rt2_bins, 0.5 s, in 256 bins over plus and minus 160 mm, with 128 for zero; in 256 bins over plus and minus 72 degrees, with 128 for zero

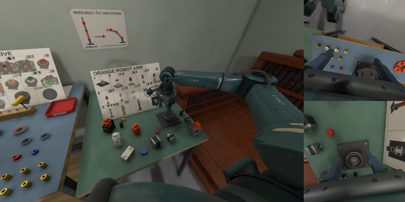R 478 -255 87, 1 0 -100, 100 9 1, 66. L 274 393 242, 0 0 -100, 0 100 0, 110. Base. Head -22 38. Camera 109 -32 483, 73 -29 -62, -37 -93 0

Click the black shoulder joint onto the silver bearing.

0 141 222 141 127 128 159 109 128 128 128 128 128 128 0 128 128 128 128 128
